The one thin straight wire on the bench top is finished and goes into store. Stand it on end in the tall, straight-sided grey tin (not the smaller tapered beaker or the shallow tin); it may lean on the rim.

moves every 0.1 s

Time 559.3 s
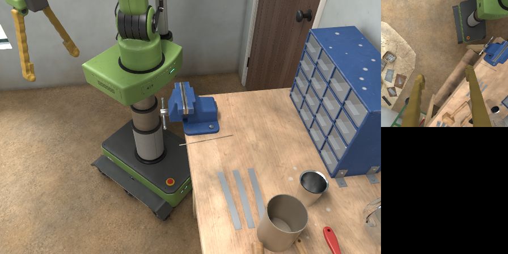C548 R422606387500600501561500580096e438535529

R499499501500500500460
R505501500500497500460
R515504499500493500460
R530509499500487500460
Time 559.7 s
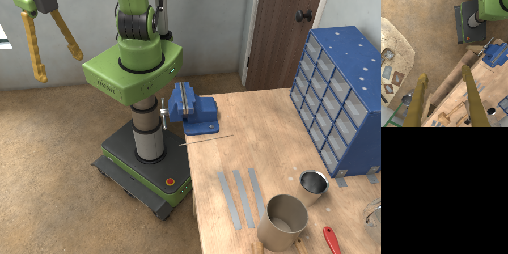C548 R427608387499600500554500584077e438535529

R545514498500481500460
R554517500500477499460
R557519502500475499464
R555520505500475499500
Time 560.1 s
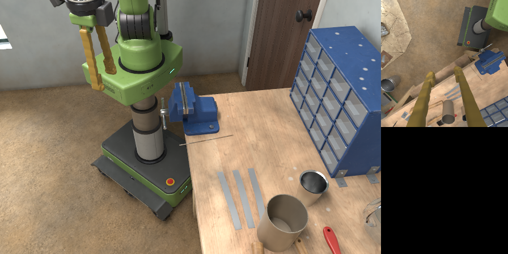C548 R451616387498600500521500598041e439535529

R556521507500475499500
R554522509500476498500
R553523511500476498500
R552524514500476498500
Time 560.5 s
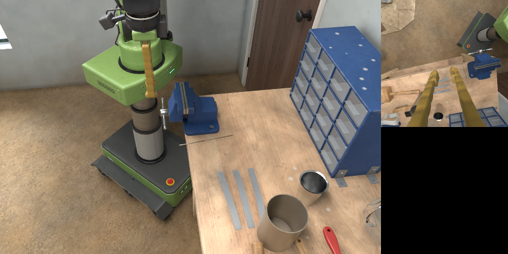C548 R475627392498600500484500599028e440535529

R552525516500476498500
R551526518500475499500
R549527519500475499500
R547528522500476498500
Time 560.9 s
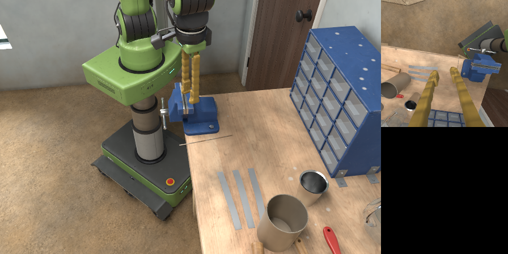C548 R498639400498600499448500586028e442535527

R545529523501476498500
R545531525501475499500
R544532525501476499500
R541533528501476498500
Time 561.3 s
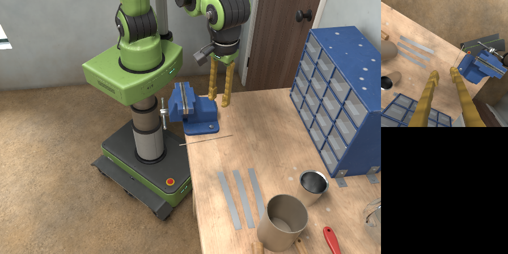C548 R518654411499600500421499561028e445535524

R539535528500475498500
R537537528500475499500
R535539529501476499500
R532540528501476499500
